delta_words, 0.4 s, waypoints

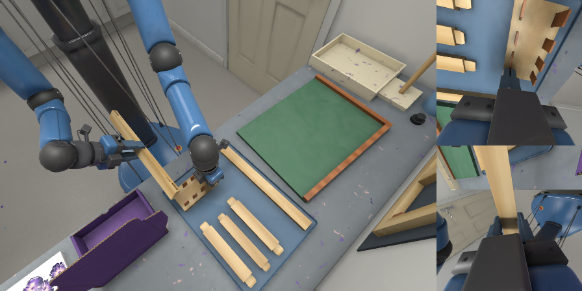R -291 628 354, 54 71 46, -54 71 -46, 36. L -57 724 281, 0 100 1, -67 0 74, 2. Base. Camera 776, -4 86 50, 100 4 0

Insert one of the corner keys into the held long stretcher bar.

R right 0 close 36 L left 12 up 77 away 3 ccw 14 tipleft 8 close 2 B500500500
